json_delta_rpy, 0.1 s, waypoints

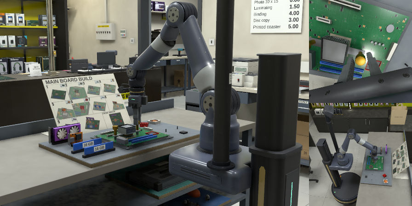R 496 14 93, -1 0 -100, 53 -85 0, 31. Base. Camera -766 1138 469, 71 -69 -17, -70 -72 0

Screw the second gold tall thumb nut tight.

{"arm": {"position": {"x": -0.3, "y": -0.1, "z": 0.5}, "rotation": {"roll": 0.0, "pitch": 0.1, "yaw": 37.1}}, "base": {"forward": 0.4, "left": 0.3, "turn_left": 0.0}}
